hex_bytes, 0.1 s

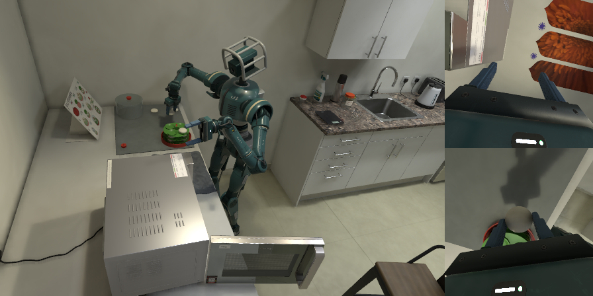R -248 1015 1767, -13 99 11, 63 -1 78, 54. L -76 748 1102, -83 9 -55, -9 -100 -3, 88. Base. Camera 2056, 7 59 81, 99 -11 0

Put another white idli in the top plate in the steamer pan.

73F71D7DD8148037828E2800800800800800800336800800800
